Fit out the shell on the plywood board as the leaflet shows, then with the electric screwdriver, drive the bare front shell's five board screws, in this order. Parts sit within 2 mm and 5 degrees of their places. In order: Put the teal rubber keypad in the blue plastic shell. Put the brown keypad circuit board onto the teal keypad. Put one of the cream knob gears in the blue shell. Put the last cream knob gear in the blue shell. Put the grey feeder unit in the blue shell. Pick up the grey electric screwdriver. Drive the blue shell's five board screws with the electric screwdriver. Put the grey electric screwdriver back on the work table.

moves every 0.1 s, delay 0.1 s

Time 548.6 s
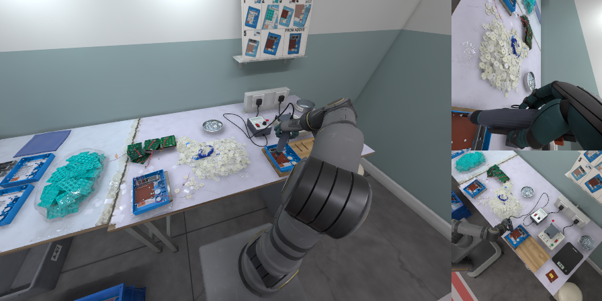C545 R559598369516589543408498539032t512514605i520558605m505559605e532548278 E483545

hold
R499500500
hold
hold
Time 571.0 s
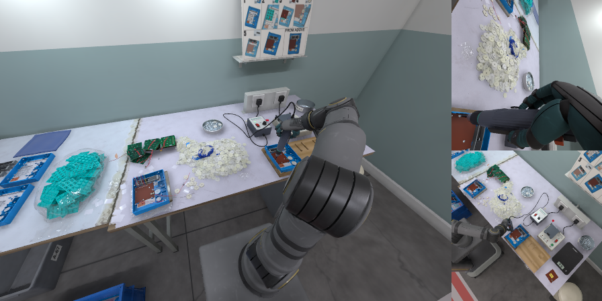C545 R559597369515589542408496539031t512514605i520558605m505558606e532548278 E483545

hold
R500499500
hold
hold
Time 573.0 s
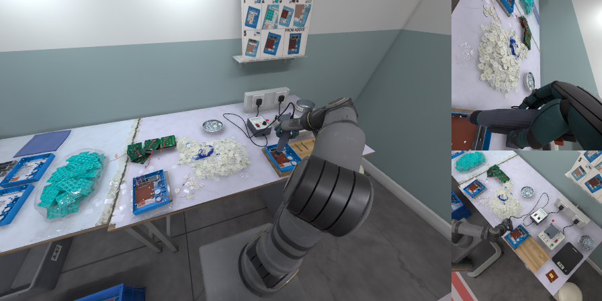C545 R559597370515590542408497539031t512514605i520558605m505558605e533548279 E483545

hold
hold
hold
hold
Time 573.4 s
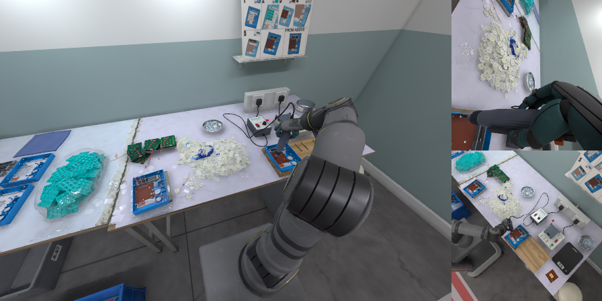C545 R559597370515590542408497539031t512514605i520558605m505558605e533548279 E483545

R501499501
hold
hold
hold
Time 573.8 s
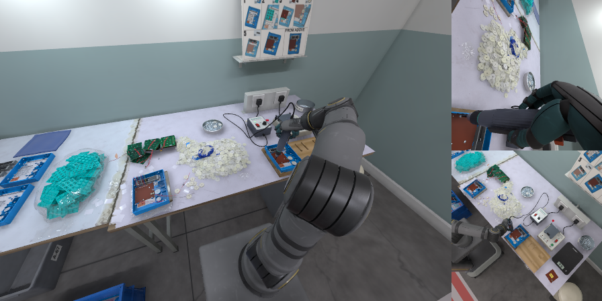C545 R559597370515590542408497539031t512514605i520558605m505558605e533548279 E483545

hold
hold
hold
hold
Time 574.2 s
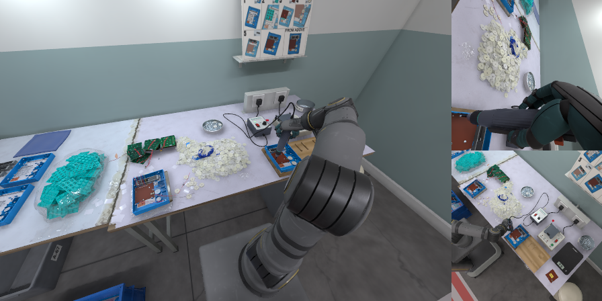C545 R559598370515590542408497539031t512514605i520558605m505558605e533548279 E483545

hold
hold
hold
hold
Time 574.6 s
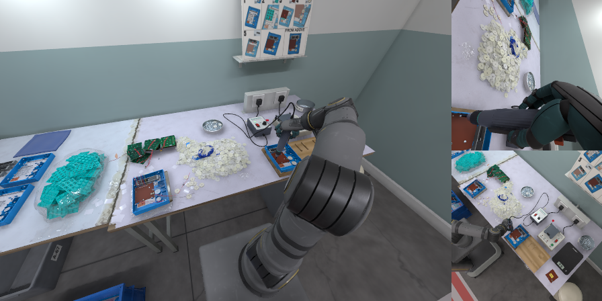C545 R559598370515590542408497539031t512514605i520558605m505558605e533548279 E483545

hold
hold
hold
hold
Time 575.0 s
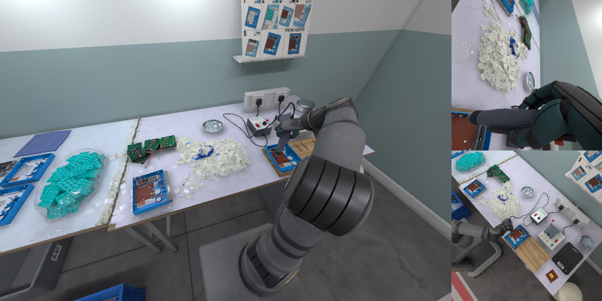C545 R559598370515590542408497539031t512514605i520558605m505558605e533548279 E483545

R500500500
hold
hold
hold
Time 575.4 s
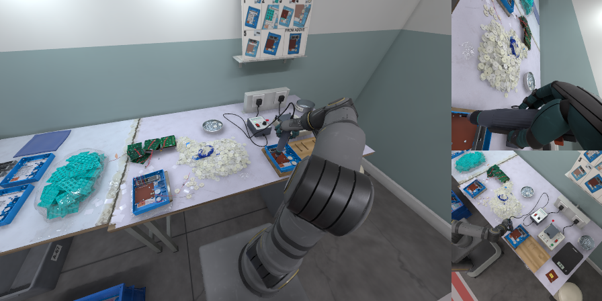C545 R559598370515590542408497539031t512514605i520558605m505558605e533548279 E483545

hold
hold
hold
hold
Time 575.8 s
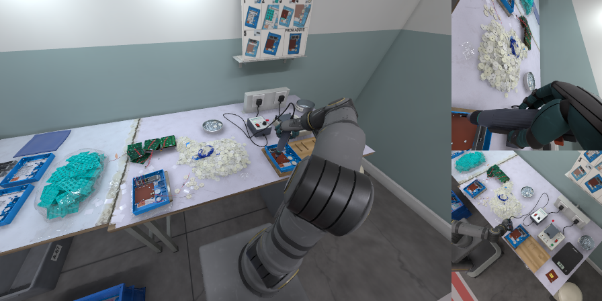C545 R559598370515590542408497539031t512514605i520558605m505558605e533548279 E483545

hold
R500500500
hold
hold
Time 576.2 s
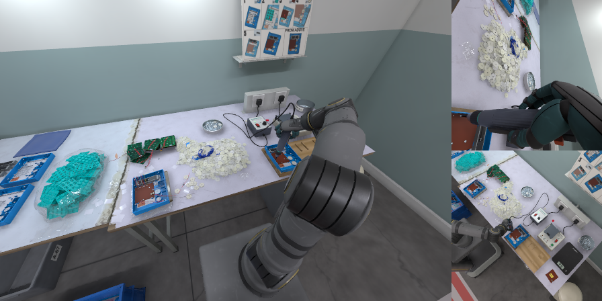C545 R559598370515590542408497539031t512514605i520558605m505558605e533548279 E483545

hold
Rt502516497m500492496
hold
hold
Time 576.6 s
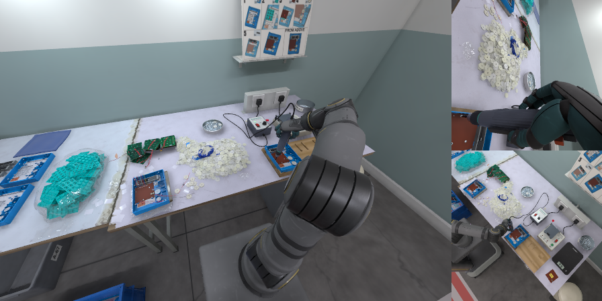C545 R559598370515590542408497539031t512514605i520558605m505558605e533548279 E483545

hold
hold
hold
R499499501
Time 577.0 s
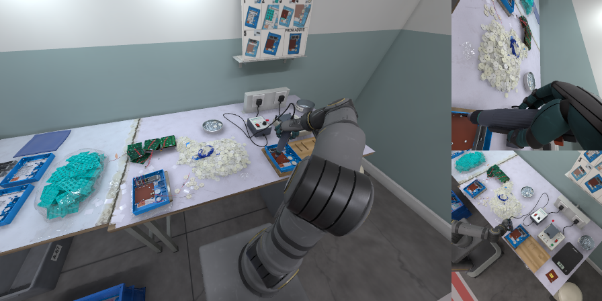C545 R559598370515590542408497539031t513514605i520558605m505558605e533548279 E483545

hold
hold
hold
hold
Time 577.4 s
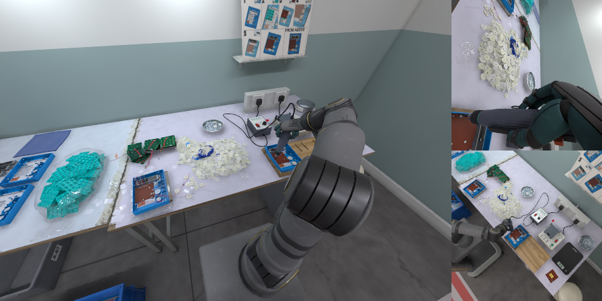C545 R559598370515590542408497539031t513514605i520558605m505558605e533548279 E483545

hold
hold
hold
hold
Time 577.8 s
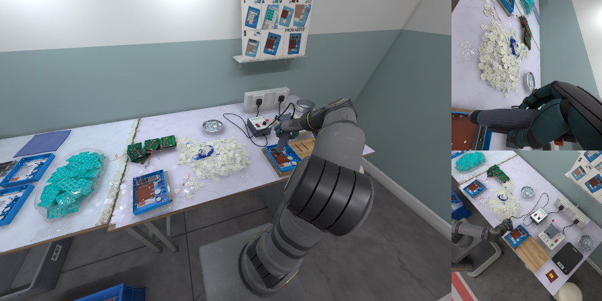C545 R559598370515590542408497539031t513514605i520558605m505558605e533548279 E483545

R501500500
hold
hold
hold
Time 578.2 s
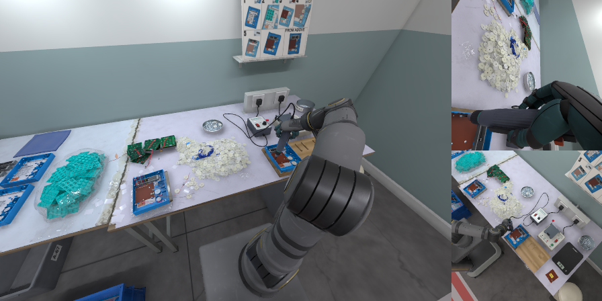C545 R559598370515590542408497539031t513514605i520558605m505558605e533548279 E483545

hold
hold
hold
hold
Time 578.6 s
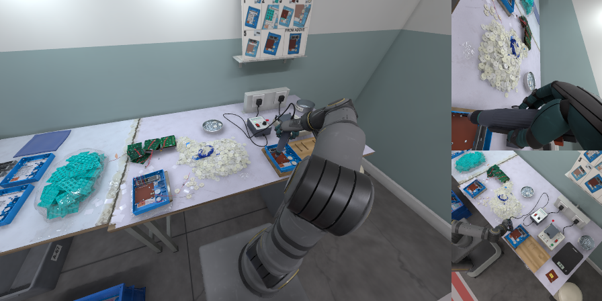C545 R559598370515590542408497539031t513514605i520558605m505558605e533548279 E483545

hold
R500499500
hold
R501499500
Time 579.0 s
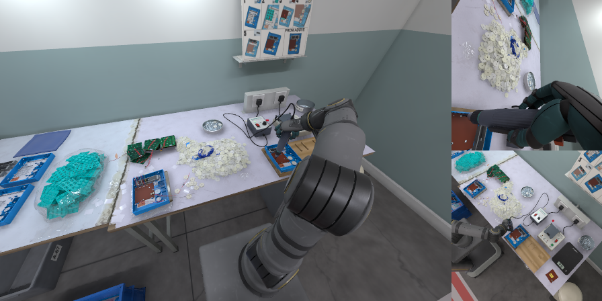C545 R559598370515590542408497539031t513514605i520558605m505558605e533548279 E483545

Rt500516497m500492497
hold
hold
hold
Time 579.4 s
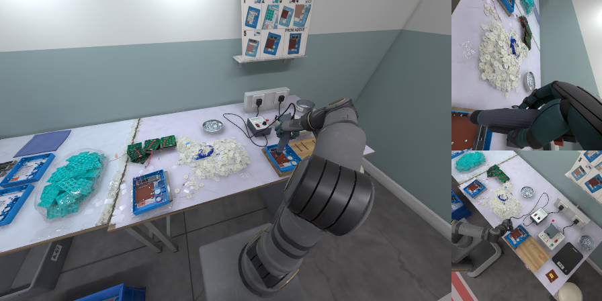C545 R559598370515590542408497539031t513514605i520558605m505558605e533548279 E483545

hold
hold
hold
hold
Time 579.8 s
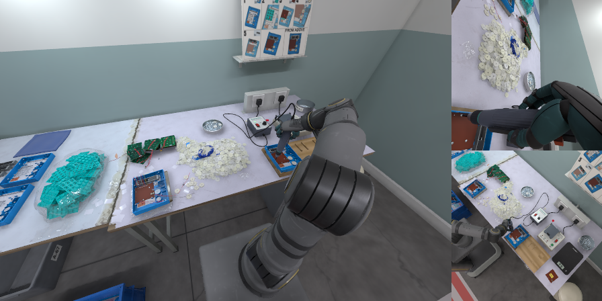C545 R559598370515590542408497539031t513514605i520558605m505558605e533548279 E483545

hold
R499499500
hold
hold
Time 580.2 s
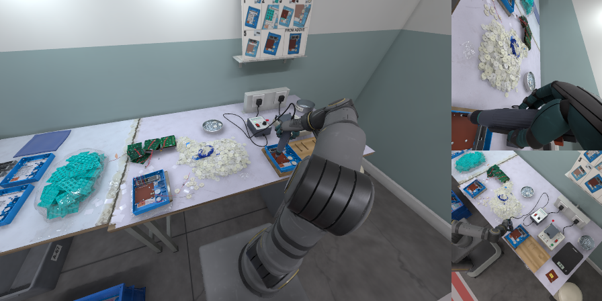C545 R559598370515590542408497539031t513514605i520558605m505558605e533548279 E483545

hold
hold
hold
hold
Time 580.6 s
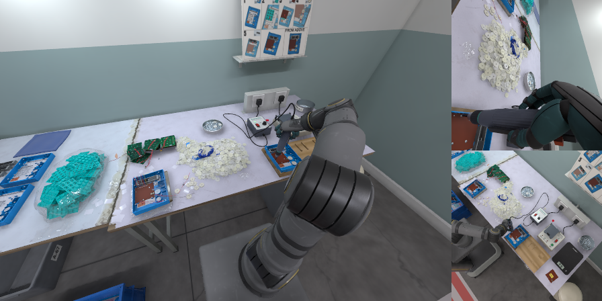C545 R559598370515590542408497539031t513514605i520558605m505558605e533548279 E483545

hold
hold
hold
R500500500
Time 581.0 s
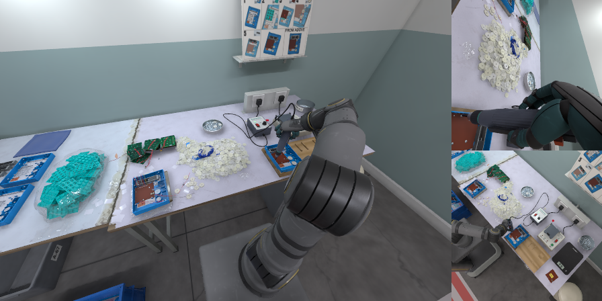C545 R559598370515590542408497539031t513514605i520558605m505558605e533548279 E483545

hold
hold
hold
hold
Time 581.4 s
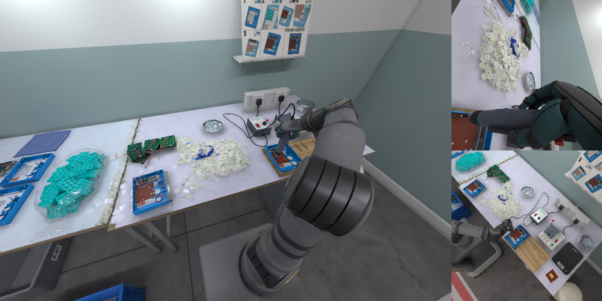C545 R559598370515590542408497539031t512514605i520558605m505558605e533548279 E483545

hold
hold
hold
hold
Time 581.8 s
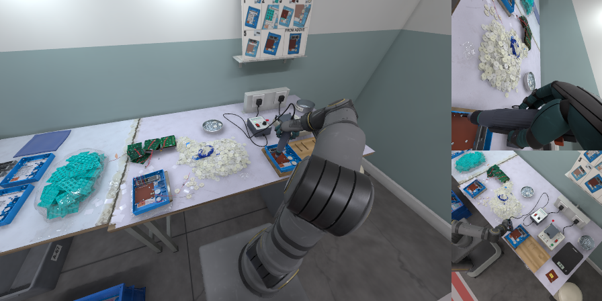C545 R559598370515590542408497539031t512514605i520558605m505558605e533548279 E483545

Ri499492498m500493498
hold
hold
hold
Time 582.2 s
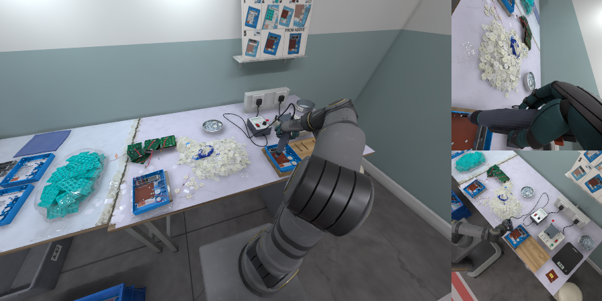C545 R559598370515590542408497539031t512514605i520558605m505558605e533548279 E483545

hold
hold
hold
R500500501
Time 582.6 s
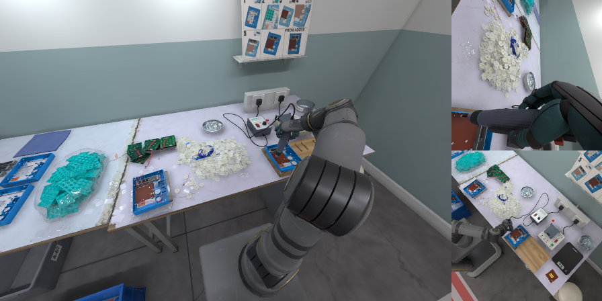C545 R559598370515590542408497539031t512514605i520558605m505558605e533548279 E483545

R500501501
hold
hold
hold
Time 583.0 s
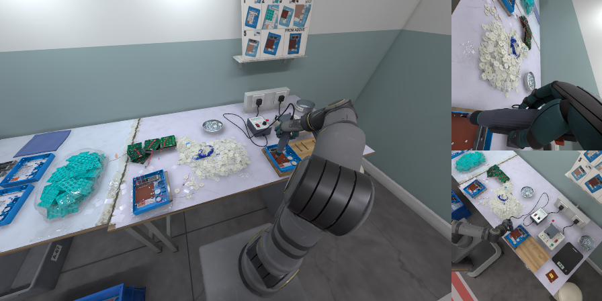C545 R559599370515590542408497539031t512514605i520558605m505558605e533548279 E483545

R500500500
hold
hold
Rt503516497
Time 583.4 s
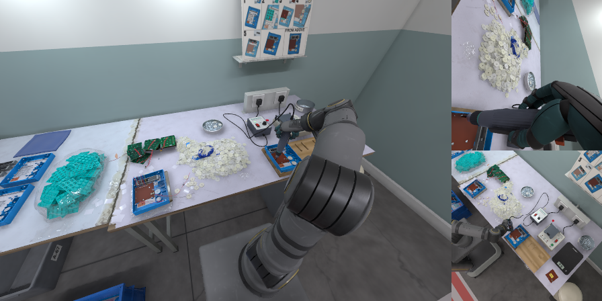C545 R559599370515590542408497539031t512514605i520558605m505558605e533548279 E483545

hold
R499499501
R499498501
hold
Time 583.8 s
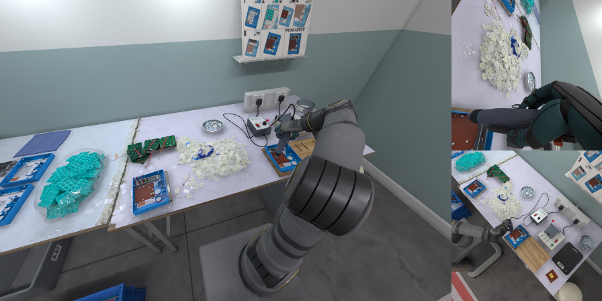C545 R559599370515590542408497539031t514514605i520558605m505558605e533548279 E483545

hold
hold
hold
hold
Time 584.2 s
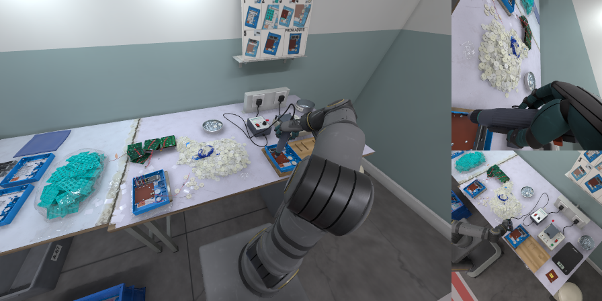C545 R559599370515590542408497539031t514514605i520558605m505558605e533548279 E483545

Rt500516497
hold
hold
hold
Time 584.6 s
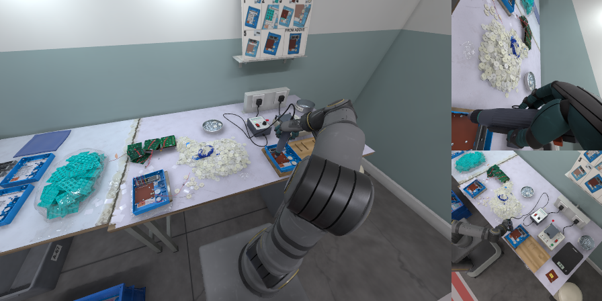C545 R559599370515590542408497539031t514514605i520558605m505558605e533548279 E483545

hold
hold
hold
hold
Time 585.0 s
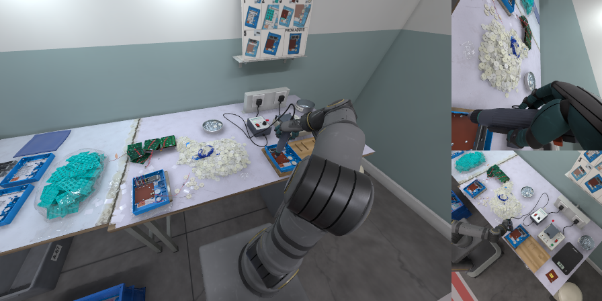C545 R559599370515590542408497539031t514514605i520558605m505558605e533548279 E483545

hold
hold
hold
Rt499516497
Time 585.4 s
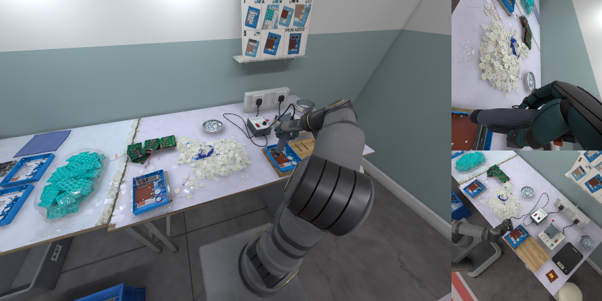C545 R559599370515590542408497539031t514514605i520558605m505558605e533548279 E483545

hold
hold
hold
R500496500
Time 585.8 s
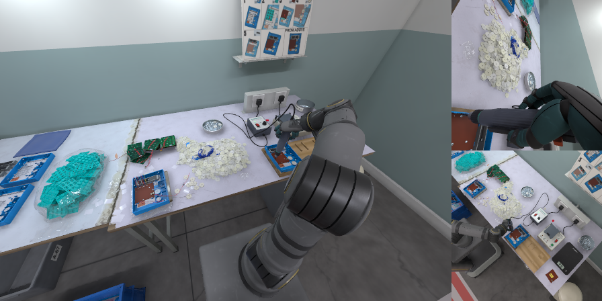C545 R559599370515590542408497539031t513514605i520558605m505558605e533548279 E483545

R499494500
hold
hold
hold
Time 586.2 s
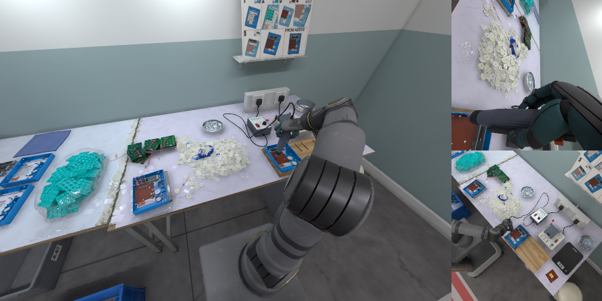C545 R559598370515590542408497540031t513514605i520558605m505558605e533548279 E483545

hold
hold
hold
hold
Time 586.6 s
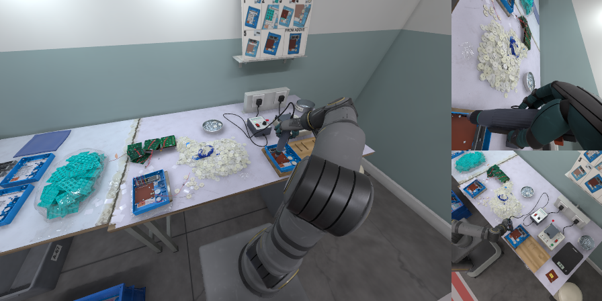C545 R559597370515590542408497539031t513514605i520558605m505558605e533548279 E483545

hold
hold
hold
hold
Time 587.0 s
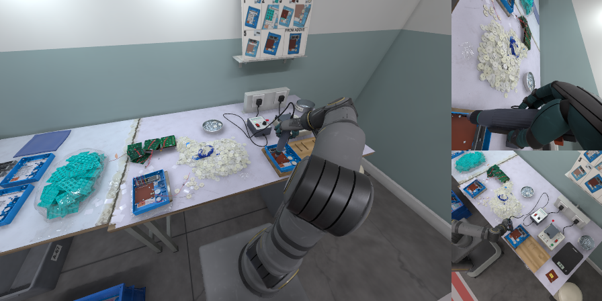C545 R559597370515590542408497539031t513514605i520558605m505558605e533548279 E483545

hold
hold
hold
hold
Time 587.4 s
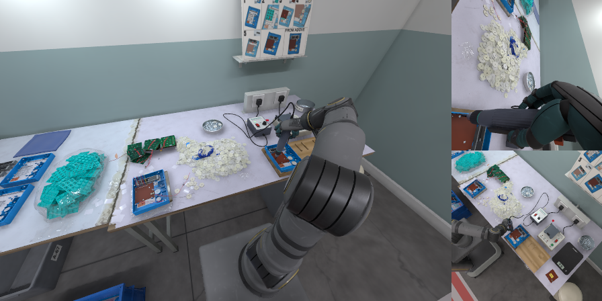C545 R559597370515590542408497539031t513514605i520558605m505558605e533548279 E483545

hold
hold
R501500500
hold
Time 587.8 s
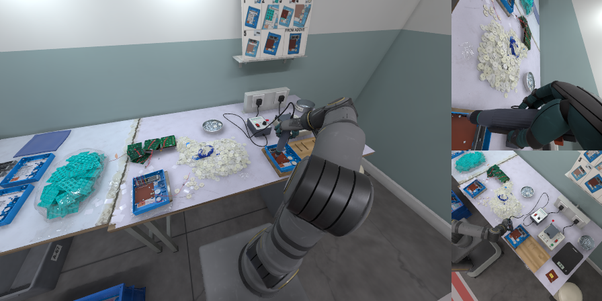C545 R559597370515590542408497539031t513514605i520558605m505558605e533548279 E483545

R501500501
hold
hold
R500499500
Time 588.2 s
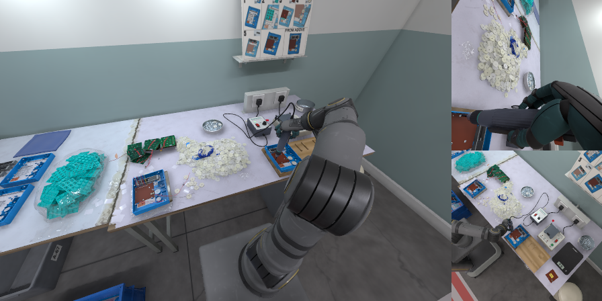C545 R559598370515590542408497540031t513514605i520558605m505558605e533548279 E483545

hold
hold
hold
hold
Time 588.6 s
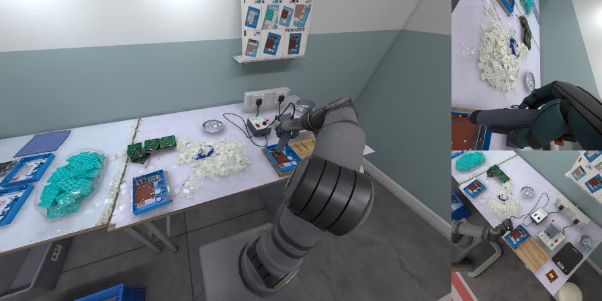C545 R559598370515590542408497539031t513514605i520558605m505558605e533548279 E483545

hold
hold
Rt501516497
R500500500
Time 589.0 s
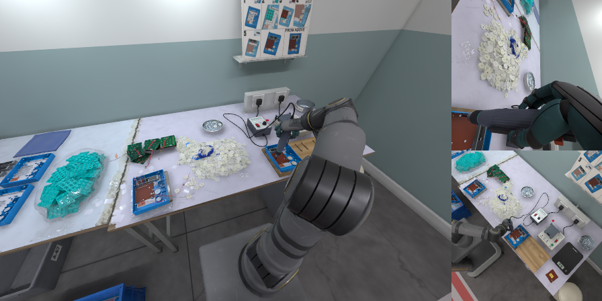C545 R559598370515590542408497539031t513514605i520558605m505558605e533548279 E483545

hold
hold
hold
hold
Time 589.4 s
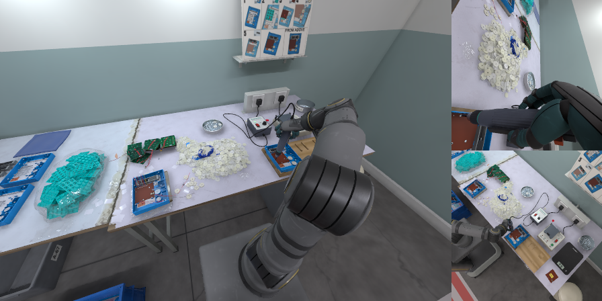C545 R559598370515590542408497539031t513514605i520558605m505558605e533548279 E483545

hold
hold
hold
hold
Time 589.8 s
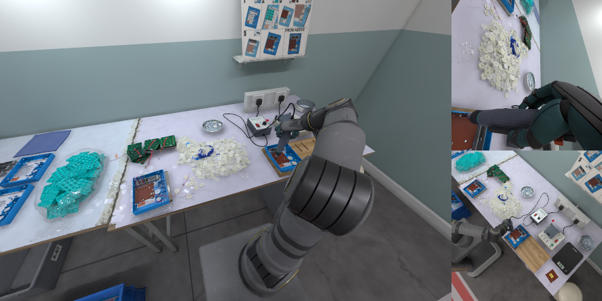C545 R559598370515590542408497539031t513514605i520558605m505558605e533548279 E483545

hold
R500500500
hold
hold
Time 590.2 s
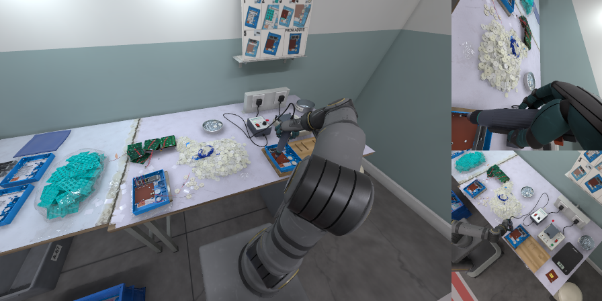C545 R559598370515590542408497539031t513514605i520558605m505558605e533548279 E483545

hold
hold
hold
hold
